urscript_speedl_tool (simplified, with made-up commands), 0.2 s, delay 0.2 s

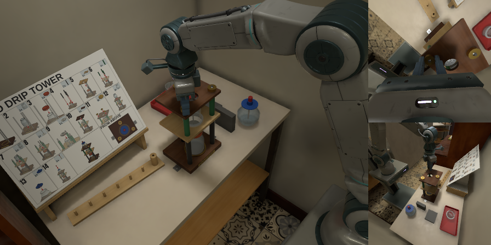R -36 561 627, 0 100 0, -14 0 99, 27. Camera 844, -5 70 71, 100 7 0

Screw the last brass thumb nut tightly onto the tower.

speedl(in_tool([0.000, 0.000, 0.000, 0.00, 0.00, 0.01]), a=5)
rq_move(159)
